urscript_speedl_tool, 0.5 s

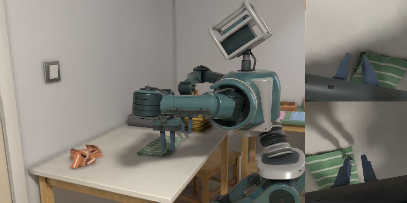R 149 410 1381, 0 100 0, 92 0 -40, 24. L 51 411 1162, 4 100 -2, -92 5 39, 26. Base. Camera 1237, -1 19 98, 100 4 0

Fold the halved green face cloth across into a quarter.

speedl(in_tool([0.001, 0.000, -0.029, 0.00, 0.00, 0.00]), a=5) # right
rq_move(200) # right
speedl(in_tool([0.001, 0.003, -0.027, 0.00, 0.00, 0.00]), a=5) # left
rq_move(194) # left
set_base([0.000, 0.000, 0.000])
